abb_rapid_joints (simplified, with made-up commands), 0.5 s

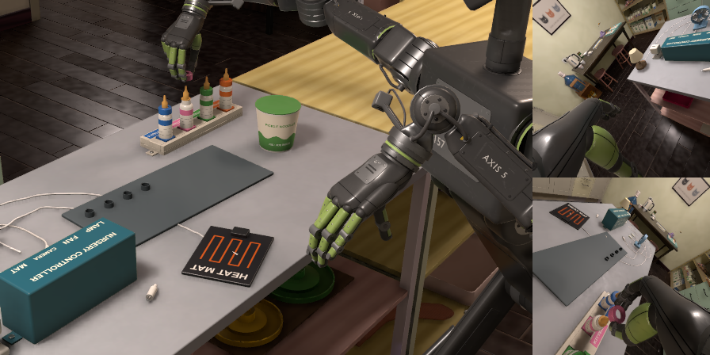R joints -45 106 22 31 154 -85 -89, 373 -689 1027, 2 0 -100, 81 58 1, 24, tips 15 26 124, 23 65 125, 7 65 126, -10 42 56, -22 42 51. L joints 91 57 -57 110 73 -98 46, 483 267 1154, 0 0 -100, -100 0 0, 96, tips 15 12 123, 21 -106 124, 4 -106 125, -13 -107 122, -28 -104 102. Torso joints 418. Base. Camera 1068 1164 1840, -39 -78 -48, -90 43 4
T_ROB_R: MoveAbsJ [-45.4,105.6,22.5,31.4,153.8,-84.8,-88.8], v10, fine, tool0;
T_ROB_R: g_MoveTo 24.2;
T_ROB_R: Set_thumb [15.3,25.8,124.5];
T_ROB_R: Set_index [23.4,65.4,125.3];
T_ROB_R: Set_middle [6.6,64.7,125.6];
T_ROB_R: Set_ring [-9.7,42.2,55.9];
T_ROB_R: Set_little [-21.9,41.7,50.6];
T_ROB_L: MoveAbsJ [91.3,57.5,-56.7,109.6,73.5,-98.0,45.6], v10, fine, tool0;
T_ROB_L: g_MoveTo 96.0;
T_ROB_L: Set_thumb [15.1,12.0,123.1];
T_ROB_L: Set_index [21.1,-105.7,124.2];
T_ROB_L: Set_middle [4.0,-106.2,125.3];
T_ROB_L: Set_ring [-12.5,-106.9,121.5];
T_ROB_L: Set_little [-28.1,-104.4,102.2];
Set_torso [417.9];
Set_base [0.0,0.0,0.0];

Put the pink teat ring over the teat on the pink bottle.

T_ROB_R: MoveAbsJ [-48.5,105.9,23.4,30.1,155.5,-85.4,-90.7], v30, fine, tool0;
T_ROB_R: g_MoveTo 9.3;
T_ROB_R: Set_thumb [16.3,43.6,119.5];
T_ROB_R: Set_index [22.4,57.5,123.2];
T_ROB_R: Set_middle [6.0,55.5,122.2];
T_ROB_R: Set_ring [-9.8,42.4,55.7];
T_ROB_R: Set_little [-21.6,41.7,50.6];
T_ROB_L: MoveAbsJ [91.4,57.5,-56.7,109.7,73.5,-98.0,45.6], v10, fine, tool0;
Set_base [0.1,0.0,0.0];
